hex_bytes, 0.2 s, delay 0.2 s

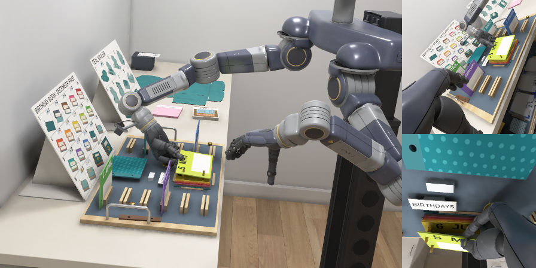R -15 693 1700, 84 14 -52, 4 95 31, 0, tips 15 42 124, 18 55 126, 7 45 63, -10 42 56, -22 41 51. L 171 557 1342, -18 97 18, 70 26 -67, 96, tips 15 12 123, 21 -106 124, 4 -106 125, -13 -107 122, -28 -104 102. Base. Camera 763, 2 34 94, 100 -7 0

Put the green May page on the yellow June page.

79382472271E85477DF8A8047B28077F784D8068007F38148008008008008008007FC804801800800800000800800800800800800800800800800800800800800800800800800
